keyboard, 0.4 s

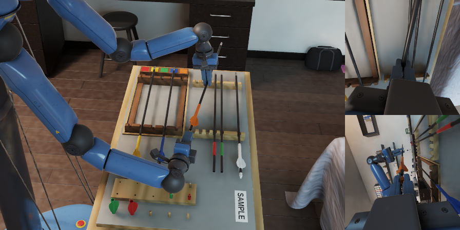R 71 1051 1248, 24 0 97, 0 100 0, 9. L 159 1054 1600, 15 99 -3, 96 -15 -24, 8. Base. Camera 1229, 1 61 79, 100 -1 0

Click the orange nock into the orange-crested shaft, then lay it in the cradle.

R> d1 r2 w5 x9 L> x8
